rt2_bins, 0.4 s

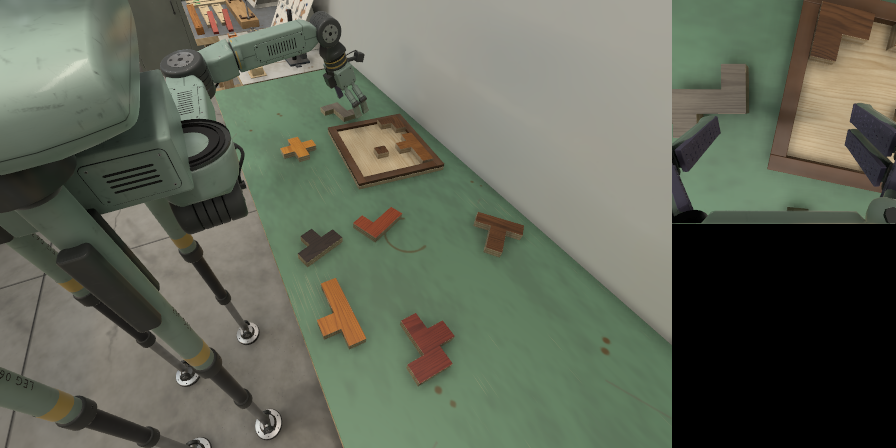R 692 410 89, 34 3 -94, 11 -99 0, 120. Base. Camera 279 -453 598, 25 61 -75, 92 -40 -2

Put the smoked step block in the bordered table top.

0 128 128 128 128 128 128 0 130 154 128
